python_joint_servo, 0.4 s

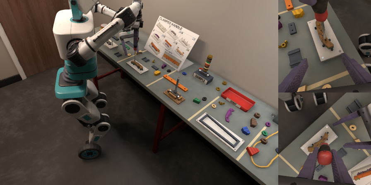R joints 122 -9 -110 70 -51 80 92, 427 102 203, 0 0 -100, 37 93 0, 33. L joints 74 71 -84 119 101 -54 -35, 415 178 70, 14 -56 -82, -97 -25 0, 90. Torso joints 322. Base. Camera 155 -1097 889, 19 69 -70, 98 -21 5
right.servo_j([2.130, -0.165, -1.924, 1.220, -0.892, 1.401, 1.606])
right.gripper.move(0.033)
left.servo_j([1.284, 1.247, -1.463, 2.075, 1.755, -0.945, -0.618])
left.gripper.move(0.090)
torso.move(0.322)
base.move(0.000, 0.000, 0.000)

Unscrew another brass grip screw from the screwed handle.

right.servo_j([2.042, -0.148, -1.814, 1.212, -1.022, 1.469, 0.762])
right.gripper.move(0.000)
left.servo_j([1.282, 1.245, -1.464, 2.072, 1.754, -0.944, -0.620])
torso.move(0.323)
